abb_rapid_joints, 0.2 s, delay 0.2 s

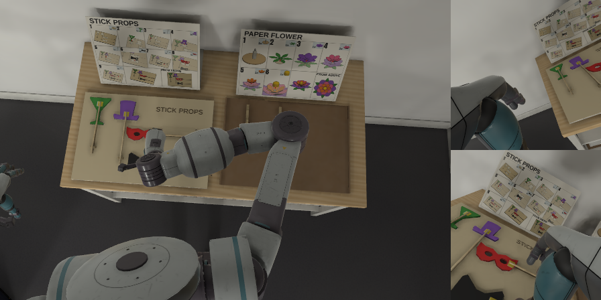R joints 94 31 -92 133 34 -103 112, 527 27 139, 2 10 -100, 97 -23 0, 43, tips 20 15 150, 22 102 152, 9 54 93. L joints 67 123 -59 144 69 -35 44, 403 465 271, 0 0 -100, -100 0 0, 119, tips 21 14 152, 30 -130 154, 6 -130 154. Torso joints 482. Base. Camera 162 -167 1504, 23 -4 -97, -13 -99 1
T_ROB_R: MoveAbsJ [94.0,30.9,-91.8,133.4,34.1,-103.2,112.2], vmax, fine, tool0;
T_ROB_R: g_MoveTo 43.1;
T_ROB_R: Set_thumb [20.2,14.8,150.4];
T_ROB_R: Set_index [21.8,102.3,152.1];
T_ROB_R: Set_middle [8.6,54.4,92.7];
T_ROB_L: MoveAbsJ [66.6,123.4,-58.9,143.7,69.3,-34.6,44.0], vmax, fine, tool0;
T_ROB_L: g_MoveTo 119.0;
T_ROB_L: Set_thumb [21.4,13.5,151.9];
T_ROB_L: Set_index [29.9,-129.6,153.6];
T_ROB_L: Set_middle [5.8,-130.1,154.5];
Set_torso [481.7];
Set_base [0.0,0.0,0.0];

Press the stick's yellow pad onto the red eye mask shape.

T_ROB_R: MoveAbsJ [98.4,27.3,-94.2,135.5,40.3,-109.4,115.8], vmax, fine, tool0;
T_ROB_R: g_MoveTo 44.9;
T_ROB_R: Set_thumb [19.3,13.1,151.4];
T_ROB_R: Set_index [21.7,102.6,152.1];
T_ROB_R: Set_middle [8.6,54.4,92.8];
T_ROB_L: MoveAbsJ [66.7,123.4,-58.9,143.8,69.3,-34.6,44.1], vmax, fine, tool0;
